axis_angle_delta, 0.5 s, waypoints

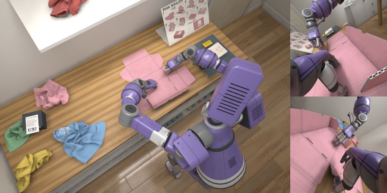R 579 -169 863, 30 9 -95, 3 99 10, 30, tips 15 16 107, 16 78 108, 6 44 74, -10 41 66. L 524 36 837, 1 -1 -100, -3 100 -1, 70, tips 15 -4 124, 21 -89 125, 4 -89 125, -12 -90 122. Base. Camera 31 455 2212, 32 -24 -92, -57 -82 2

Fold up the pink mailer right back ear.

right position: 0.2 1.9 1.2; rotation: 0.76 0.42 0.49 0.5; gripper: 2.7; thumb: 0.0 0.3 -0.1; index: 0.0 0.0 0.1; middle: 0.0 0.0 0.1; ring: 0.0 0.0 0.1
left position: -0.1 0.1 -1.2; rotation: 0.78 0.62 -0.01 0.9; gripper: 7.3; thumb: -0.1 -0.2 0.0; index: 0.0 0.0 0.0; middle: -0.2 -1.2 0.2; ring: 0.0 0.0 0.0
base: 0.0 0.0 0.0
